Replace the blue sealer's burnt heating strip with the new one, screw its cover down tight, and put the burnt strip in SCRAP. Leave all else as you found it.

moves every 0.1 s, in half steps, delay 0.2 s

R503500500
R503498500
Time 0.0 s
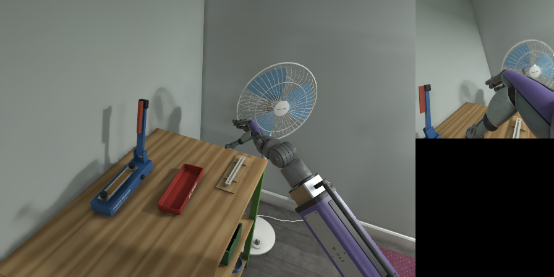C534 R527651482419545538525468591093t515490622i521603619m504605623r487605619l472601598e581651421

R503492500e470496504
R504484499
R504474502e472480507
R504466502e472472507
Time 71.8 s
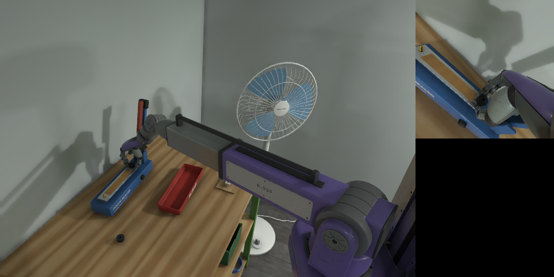C534 R432696491501600499407501536027t515527622i524569623m506569623r492528565l483531557e482641470

R499498498502612499500i499500500r499502509l499500506
R500500500503610497500l499501509
R501500502503612497500m500501500r499501505l500501506
R503500500503612497500r500502504l500501506
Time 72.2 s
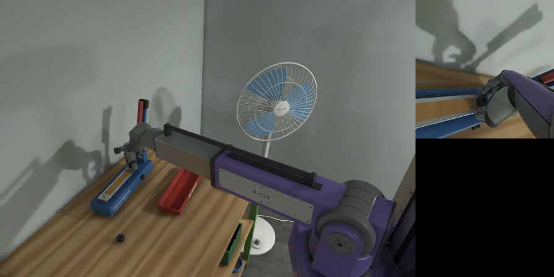C534 R432696490500600498459502591028t515526622i524569623m506569623r492529572l482531563e474641454

R502498499502612499500r500501503l500501502
R500498500500606497500l500501502
R500500500500594497500l500501502
R502500499499562496500
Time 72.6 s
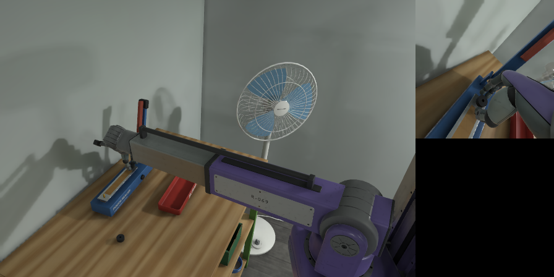C534 R432696490498600500534501594029t515526622i524569623m506570623r491531578l482532569e455641450

hold
hold
R502502499
hold
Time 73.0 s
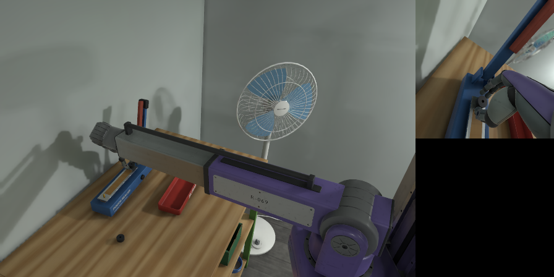C534 R432696490500600500565500576029t515526622i524569623m506570623r491531578l482533570e443641454

R500502500500500500500
Rt500502500i500499500m500499500
Rt500505500i500495500m500495500
R503500500500498500500
R503500500500496500500t500504500i500495500m500495500
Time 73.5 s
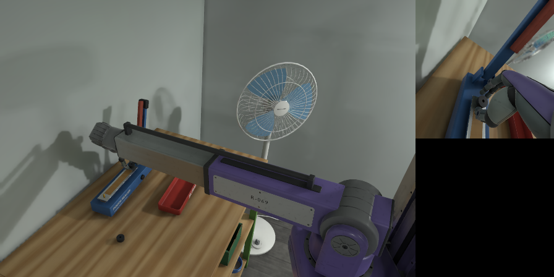C534 R432696490500600500565500576028t515526622i524569623m506570623r491531578l482533570e443641454

R503500500500492500500t500499500i500496500m500495500
R503500500500476500500t500508497m500497499r500500498l501500500
R503500500500456500500t501517494i499493498m500494497r500499496l501499497
R502500499500428500500t501521493i499492498m500494497l502499496
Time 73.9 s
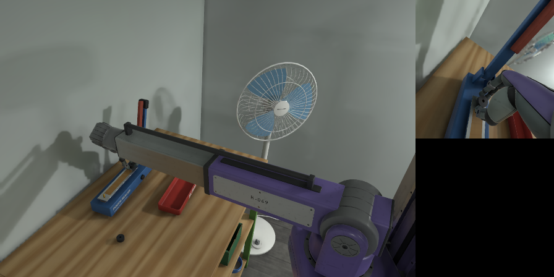C534 R432696490500600500563500578021t515528622i524564623m506564623r491531578l482533570e443641454

R503500500501404502500t501521492i498491497m500492496r500499496
R504500499500390503500t501521492m500491496r500499496l502499496
R504500499500386503500r500499496l501499496
R504498502501386502500i499490497r500499496l501499496
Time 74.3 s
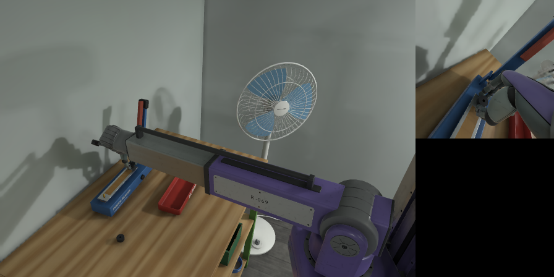C534 R431696490501600500522500598017t516531622i524562623m506563622r492530575l483532566e455641449

R504498502501388502500r500499496l501499496
R504498502500388503500r500499496l501500497
R504498502500386503500
R503498500500386503500t500519493r500499496l500500498
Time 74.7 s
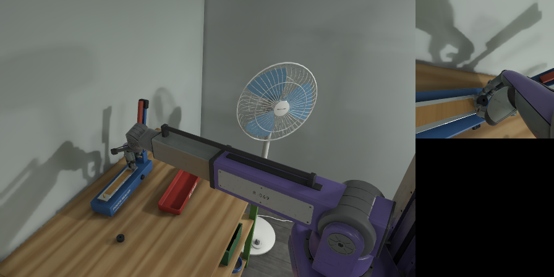C534 R432696490501600500446501584017t517532621i524563622m506564622r492529571l484530561e474641454

R503498500498388501500
R503498500497392503500t500518493r500500496l500501499
R501498502497402503500
R501498502497438503500
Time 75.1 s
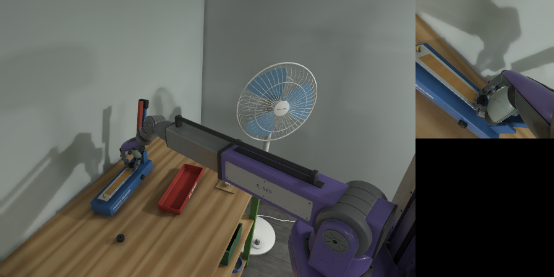C534 R432696490502600501402501521017t516532621i524563622m506564622r492528567l484530558e482641470

R503498500498474501500
Rr500500497l501500500
hold
hold
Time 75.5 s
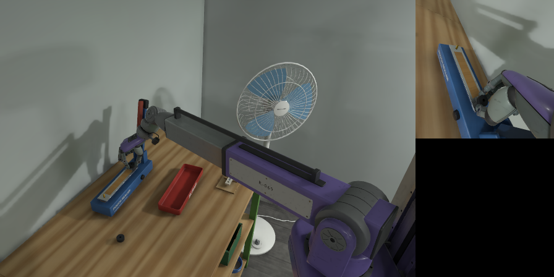C534 R432696490500600500403500476017t516532621i524563622m506564622r492528566l483531557e480642482

hold
Rt500514495i498492498m499492497
R503498500500502500500t500505498i499497499m500497499r500500499
R503498500500508500500t500499500i500501500m500501500r500500501
R503498500500514500500r500500501
R502500499500528500500t500499500m500501500r500500499
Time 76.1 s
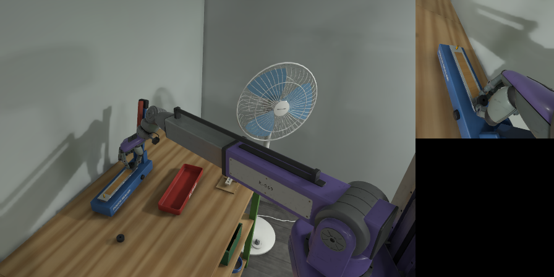C534 R432696490500600500403500477018t516531621i524564622m506565622r492528565l484531556e480641482

R502500499500546500500t500499500i500501500r500500499
R502500499500574500500t500497500i500502500m500502500
R503500500500596500500i500502500
R502500499503606500500t500498500
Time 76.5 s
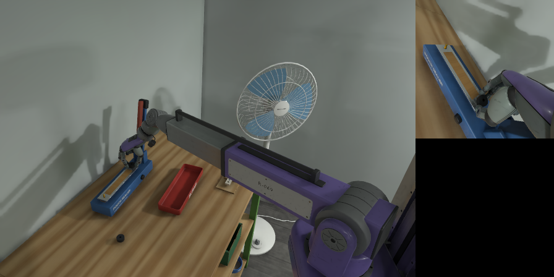C534 R432696490501600499400501502022t516529622i525566623m506566623r493528565l484531557e481641478

R500500497503610500500t500498500r499500503l500499504
R500500497503610500500m500501500r499500505l499500508
R502498499503612500500i499501500r499502508l499500506
R500498500502612499500t499499500m500501500r500501505l499502506
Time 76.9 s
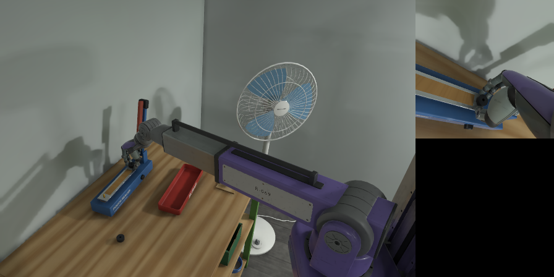C534 R432696490500600499427501568026t516527622i524568623m506568623r492528567l484530558e480641461

R500498500503612497500i499501500r500501503l500502507
R500500500503612497500i500501500r500502505l500501507
R500500500503610497500r500501503l500501502
R502500499500606497500r500501502l500501502
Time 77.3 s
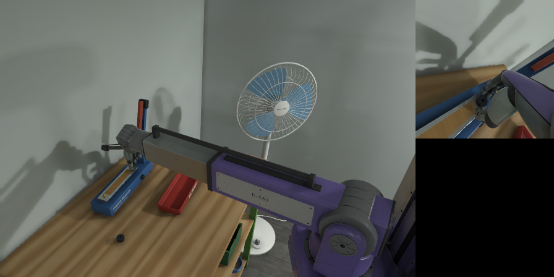C534 R432696490499600499497501600028t515526621i523569623m506569623r492530575l482532567e465641450

R503500500500596497500l500501502
R502500499500562497500l500500502
R502500499499526496500
Rl500500501
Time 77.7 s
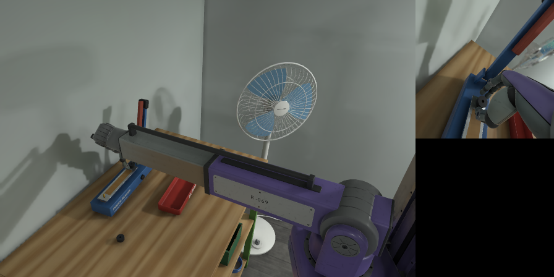C534 R432696491499600501561500579029t515526621i524569623m506569623r492531578l482533570e446641452

hold
hold
Rt500502500i500498500m500497500
R502502499498498501500t500504500i500497500m500496500
R502502499498496501500m500496500
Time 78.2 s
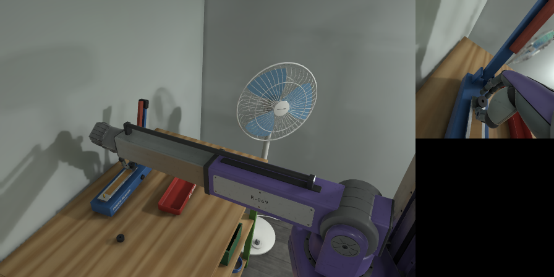C534 R432696490500600500565500576029t515526621i524569623m506569623r492531578l482532570e443641454

R503500500500492500500t500504500i500497500m500496500
R501500502500476500500t500498500i500497500m500496500
R503500500500456500500t500498500i500497500
R503500500501426502500i500497500m500501500
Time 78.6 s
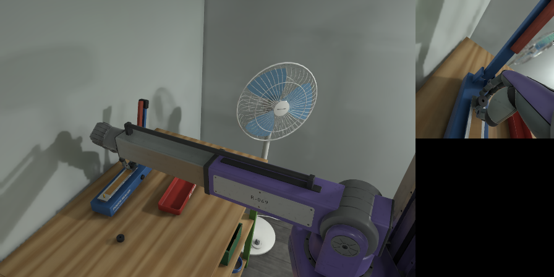C534 R432696490500600500562500579021t515528622i524566623m506564623r492531578l482532570e443641454

R502500499501404502500t500506499i500499500m500498499
R502500499501390502500t501515496i499496499m500494498r500499497l501499497
R503500500500388503500t502522493i498492498m499489496r500499496
R503500500500388503500t502521493i498489497r500499496l502499496
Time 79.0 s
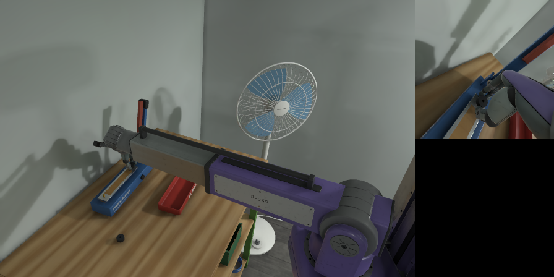C534 R431696490501600499512500599020t515528622i524564623m506563623r492531578l482532570e455641449

R503498500500388503500i499488497m500489496r500499496l502499496
R503498500500388503500i499487497r500499496l502500496
R503500500500386503500m500489495r500499496l501499496
R503500500500388503500t501519492i498487496m499488495r500499496l501499496
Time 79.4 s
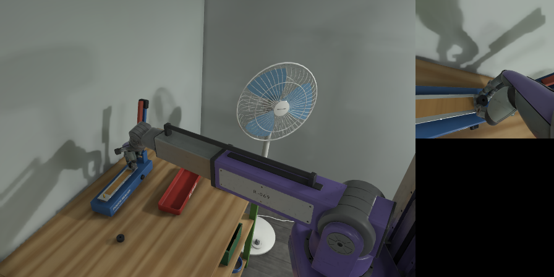C534 R432696490501600500438501578017t516531621i524564623m506562623r492530574l483531565e474641454

R503500500498388501500r500499496l500499496
R502498499498392501500r500499496
R502498499497400503500r500499496
R503498500497438503500r500500496l500501499
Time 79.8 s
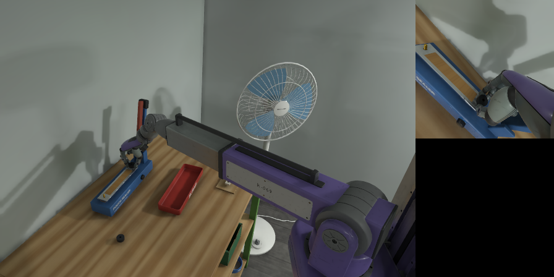C534 R432696490501600501401501512016t516532621i524564623m506562623r492528569l484530560e482641470

R504498499497474503500
hold
Ri498488497m500489495r500500497l500501499
R504498499499500498500
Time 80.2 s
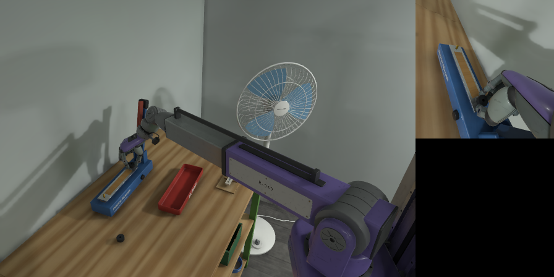C534 R431696490499600501403500475016t515531621i524564623m506562623r492528566l483531558e480641482

hold
hold
Rt500510497i499493499m500494498
R503498497500504500500t500500501i500500499m499500500r500500501
R503498497500508500500t500499500i500501500m500501500
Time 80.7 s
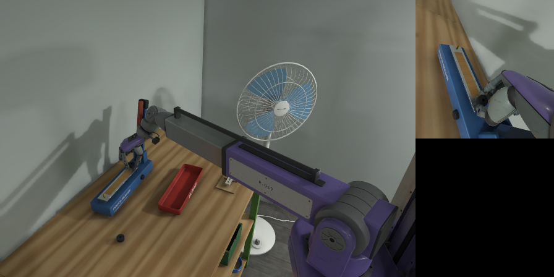C534 R431696491500600500403500475017t515532621i524564623m506562623r492528564l483531556e480641483

R502500499500514500500
R503500500499528498500t500500499i500501499m500500499
R502500499500546500500t500499499i500501499m500501499r500500499
R502500499500574500500t501496499i500504499m500503499
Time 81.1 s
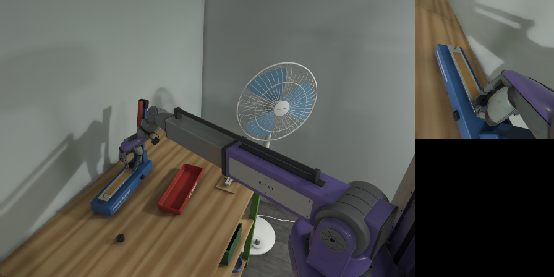C534 R432696490500600500402500480021t515530622i524566623m506564623r492528565l483531557e480641481

R503500497500596500500t501496500m500503500
R503500497500608500500t501498500i500502500
R500498497503612500500t500500501m500503501r500500503l500500502
R499498498503612500500m500502500l500499506
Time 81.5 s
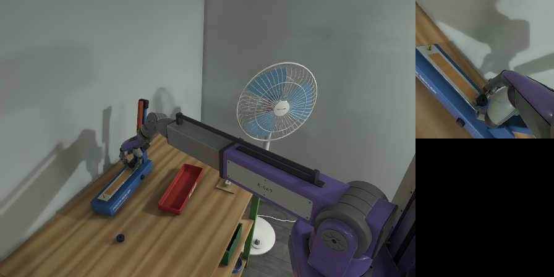C534 R432696490501600499404501527026t515527621i524569622m506567622r493528565l483531557e482641470

R500498500503612500500t499500501r499502508l500500510
R501498502504612499500r499501506l500500505
R500498500503612497500r499501504l500501508
R500498500502612499500r500501503l500501506
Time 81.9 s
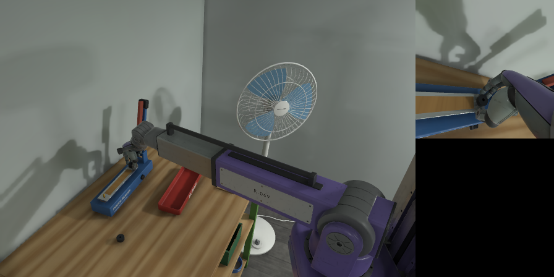C534 R432696490500600498450501587028t515526622i524569622m506569623r492528569l483531562e474641454

R500500500502610499500r500501503
R500500500500608497500r500501503
R501500502500596497500l500501502
R500498500500560497500
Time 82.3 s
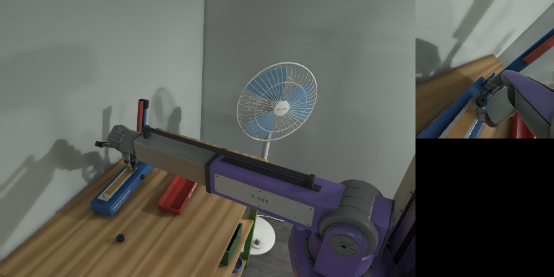C534 R432696490498600499525501597028t515526622i524569622m506570623r492530576l482531569e455641450

R502500499500526497500
R502500499
hold
hold
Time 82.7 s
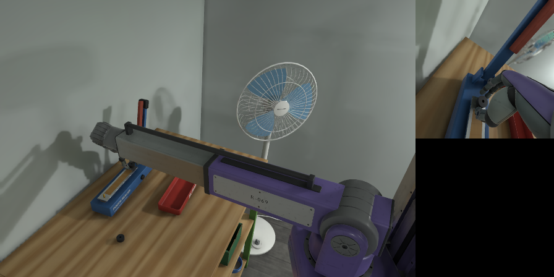C534 R432696490499600500565500576029t515526622i524569622m506570623r492531578l482532570e443641454

R502500499499498498500t500504500m500497500
Rt500505500i500497500m500496500
R503500500500496500500t500505500i500493500m500496500
R503500500501492502500t500500499i500493500m500496500
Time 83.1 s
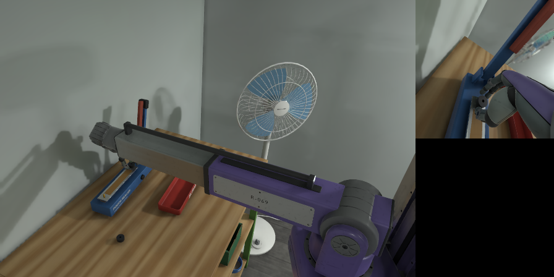C534 R432696490500600500565500576028t515527622i524569622m506569623r492531578l482532570e443641454

R503500500500476500500t500499499i500498500m500496500
R503502500500456500500t500502499i500501500m500501500
R503502500500428500500t501511498i499498500m500498499r500500498l501500499
R503500500500404500500t502519494i499493498m500494497r500499496l501499497
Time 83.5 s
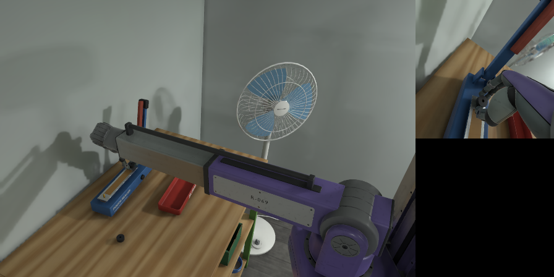C534 R432696490500600500559500581021t515527622i524564623m506564623r492531578l482532570e445641453

R503498500500390503500t502524491i498490497m500490496l502499496
R503500500500388503500t501522491i498490497r500499496l502499496
R504498502500386503500t501521492i498489497m499490496r500499496l502500496
R503498500501386502500r500499496l501499496
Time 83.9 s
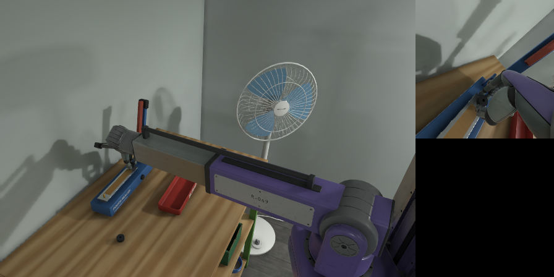C534 R431696490501600499503501600017t516531621i524564623m506563622r492530575l482531567e460641449

R504498502500388503500r500499496l501499496
R504498502500388503500r500499496l501499496
R503498503500388503500r500499496
R501498502500388503500r500499496
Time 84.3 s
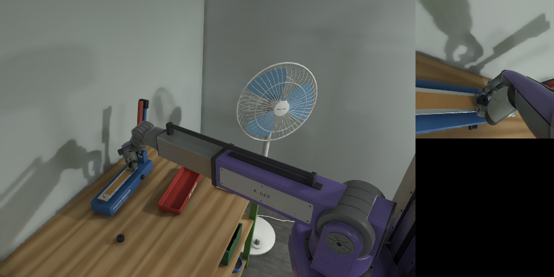C534 R432696490502600500431502572016t516532621i524565623m505563622r492529571l484530562e477641457

R501498502497392503500t500520492r500499496l500501499
R501498502497402503500
R501498502497436503500
Rt500520492r500500498l500501499
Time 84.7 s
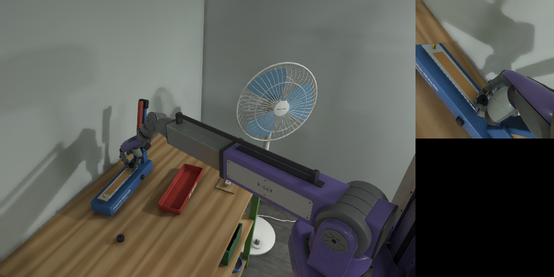C534 R432696490501600501400501503016t516532621i523564623m505563622r492528568l484530559e482641475

hold
hold
Rt500510497i499494499m500495498
R503498500500502500500t501500500i499500500m500501500r500500501l500500501
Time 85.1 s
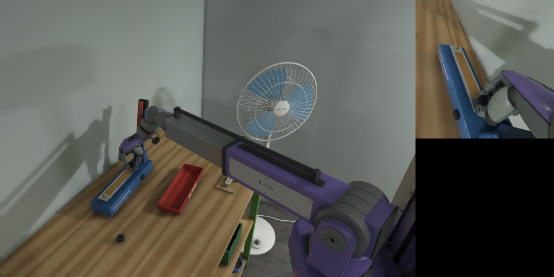C534 R432696490500600500403500475016t516532621i524564623m505563622r492528566l483531557e480641482

R503498500500508500500t500499500i500501500
R503498500500514500500
R502500499500528500500t500500499i500500499m500501500
R502500499500546500500t500499500i500501500
R502500499500574500500t500497500i500503500m500503500
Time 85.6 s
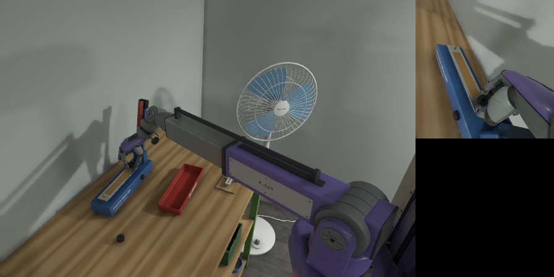C534 R432696490500600500402500480021t516530622i524566623m505565622r492528566l483531558e480641481

R502500499500596500500t500497500
R503500497503608500500t500498500i500501500
R502500496503612500500t500498500r500501503l500500503
R500498497503612500500m501501500r500500503l500500504
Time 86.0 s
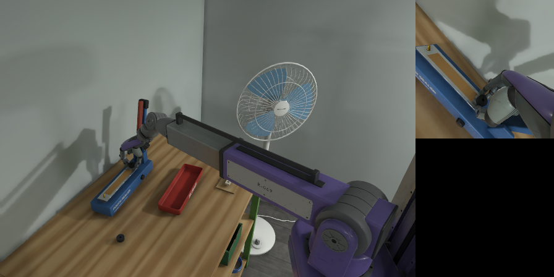C534 R432696491501600499404501527025t516528622i524569623m505567622r492528567l483531558e482641470

R500498500503610500500t499499500r499502506l499501509
R500498500504606499500m501501500r499501505l499501506
R500500500503596497500i500501500l499501505
R500498500503562497500r500501503
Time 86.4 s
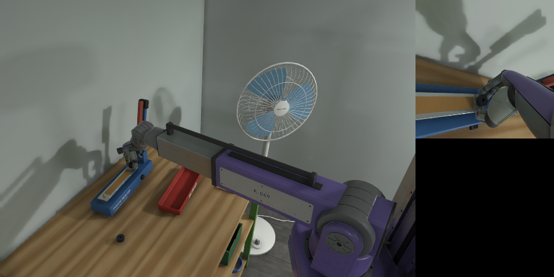C534 R432696490500600498450501587027t516526622i524569623m506568622r492528570l483531562e474641454

R503498500502526499500m500501500r500501503l500501502
R503500500502506499500l500501502
Rr500501502l501500504
hold
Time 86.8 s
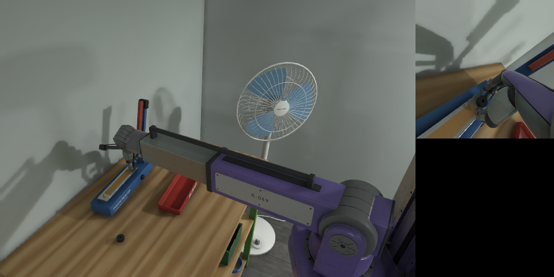C534 R432695490500600500494500600028t515526622i524570623m506569622r492530576l482532567e463641449

Rt500503500i500498500m500498500
R502500499500498500500t500504500i500495500m500496500l500500501
R502500499500496500500t500504500i500497500
R503500500500496500500t500504500i500497500m500496500
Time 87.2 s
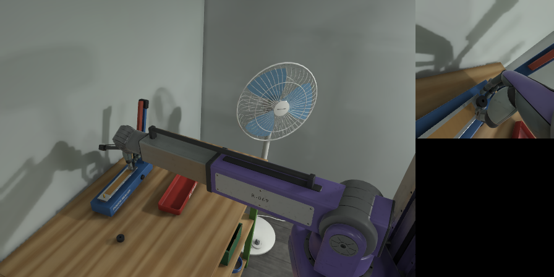C534 R432696490500600500494500600028t515526622i524569623m506569622r492531578l482532570e463641449

R503500500500486500500t500499500i500497500m500496500
R503500500500468500500m500496500
R503502500498440501500t500501500i500499500m500501500
R503502500498412501500t501510497i499497499m500497498r500500498l501500499
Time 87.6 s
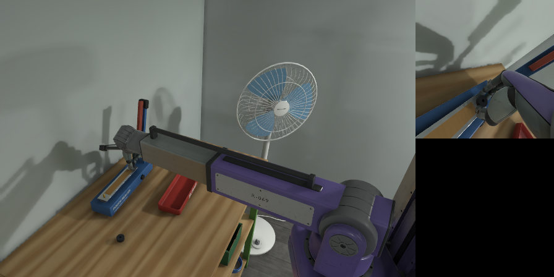C534 R431696490500600500489500599021t515529622i524565623m506564622r492531578l482532570e464641449

R503500500498394501500t502518494i499493498m500493497r500499496l501499497
R504498502501388502500t502522491i498490497m499489495l502499496
R504498502500386503500t501520492i499490497r500499496l502499496
R504498502498384501500m500489496r500499496l502500496
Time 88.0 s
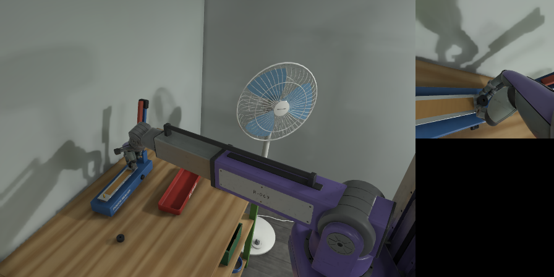C534 R432696490501600500439501579019t516531621i523564623m506564622r492531577l482532569e475641455

R503498503498388501500t500519493m500489496r500499496l501499496
R501498502497394503500r500499496l501499496
R503498500497418503500r500499496l501499496
R503498500497456503500r500499496
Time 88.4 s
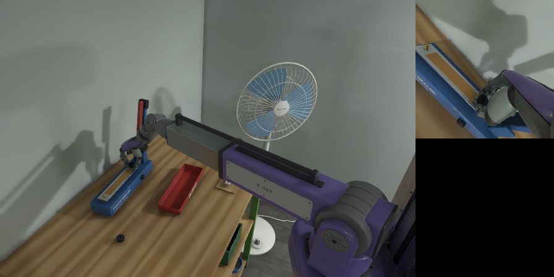C534 R432696490502600501401501512017t516532621i524564622m506564622r492529573l484531564e482641472

R503498500498486501500r500499496
Rt499519493r500499496l500501499
Rt498513496i499494499m500492497r500500496l500501499
Rl500501499
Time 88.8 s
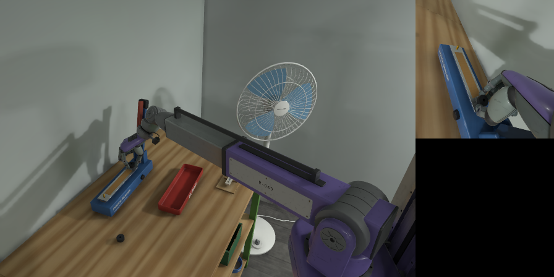C534 R432696490500600500403500475017t516532621i524564622m506564622r492528568l484529559e480641482

Rl500501499
Rt499507498i499497499m500496498r500500499
R503498500500502500500t501500500i500500499m500499500r500500501l500500501
R503498500500504500500m500501500
R502498499500510500500t500499500i500501500
